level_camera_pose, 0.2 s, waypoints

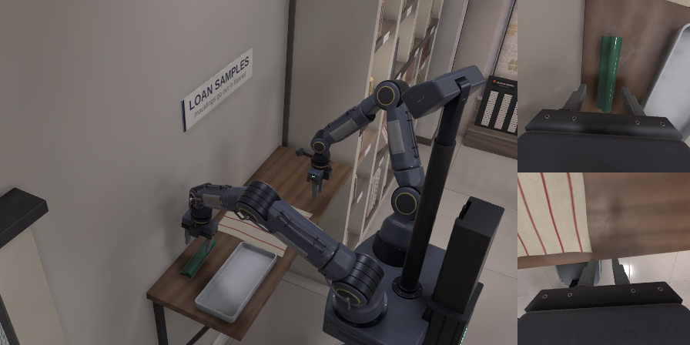R 243 1285 1615, 0 100 0, 50 0 87, 30. L -181 1299 1338, -13 99 5, 91 14 -39, 64. Base. Camera 1373, 1 60 80, 100 -2 0
R561821654500600500550500587030 L455825585487599505591514461064 B500500500

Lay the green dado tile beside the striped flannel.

L455826585487599506591514462064
